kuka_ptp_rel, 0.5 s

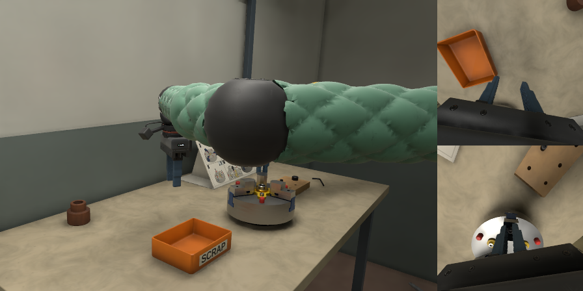R joints 81 26 -83 100 -98 94 -66, 763 16 126, 0 0 -100, -66 -75 0, 11. L joints 91 52 -93 92 90 -87 101, 850 350 152, 0 0 -100, 87 -50 0, 46. Torso joints 688. Base. Camera 208 1048 451, 57 -80 -21, -81 -59 5

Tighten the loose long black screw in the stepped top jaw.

R: PTP_REL {A1 -2.26, A2 -0.09, A3 2.79, A4 0.48, A5 -1.61, A6 2.11, A7 58.56}
R: GRIP(0.0)
L: PTP_REL {A1 -0.02, A2 -0.01, A3 0.00, A4 -0.06, A5 0.01, A6 0.01, A7 -0.05}
